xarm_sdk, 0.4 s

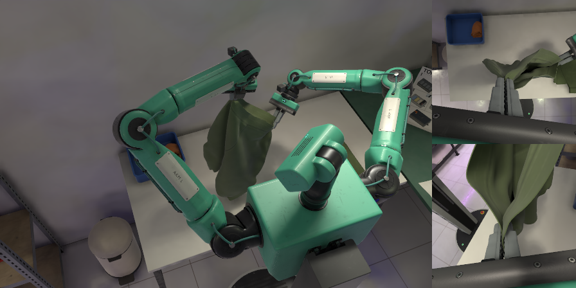R 539 -127 399, -43 65 -63, 84 54 -2, 3. L 501 68 676, 34 1 -94, -19 -98 -9, 2. Base. Camera -357 417 1650, 57 -19 -80, -32 -95 -1
right.set_servo_cartesian([539.0, -127.3, 398.9, -178.1, -50.9, 121.2])
right.set_gripper_position(26)
left.set_servo_cartesian([500.6, 68.3, 676.1, -174.8, -19.4, -12.9])
left.set_gripper_position(17)
base.move(0.0, 0.0, 0.0)

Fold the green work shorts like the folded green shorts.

right.set_servo_cartesian([536.0, -140.9, 412.1, -179.7, -45.0, 118.2])
right.set_gripper_position(18)
left.set_servo_cartesian([499.6, 81.3, 667.6, -179.5, -20.1, 1.1])
left.set_gripper_position(0)
